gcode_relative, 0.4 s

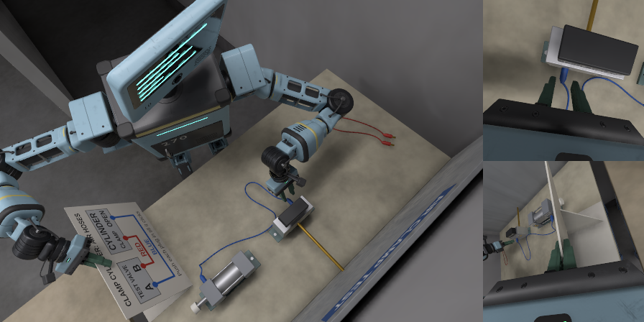R 432 -362 237, 45 58 -68, 29 -82 -50, 3. L 395 268 94, 34 12 -93, 34 -94 0, 30. Base. Camera 690 63 1134, -43 8 -90, 35 93 -8

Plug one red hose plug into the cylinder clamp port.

T1 G91 G1 X0.0 Y0.0 Z0.0 A0.0 B0.0 C0.0 S0.5
T2 G91 G1 X-14.5 Y19.4 Z73.5 A-0.3 B0.6 C4.4 S30.4
